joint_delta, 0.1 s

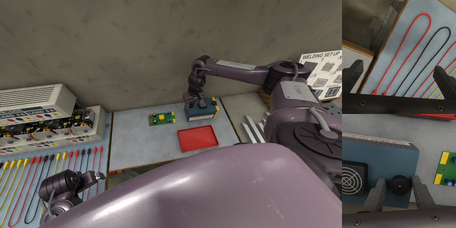R joints 67 55 -86 85 -74 -12 119, 487 -322 118, 0 0 -100, 3 100 0, 40. L joints -40 11 2 137 12 -92 5, 278 289 132, 10 15 -98, -18 97 13, 110. Torso joints 870. Base. Camera 117 -28 747, 49 -21 -85, -39 -92 0

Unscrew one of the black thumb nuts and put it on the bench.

R505499492499503504601500 L500500500499500501500500 B500500500
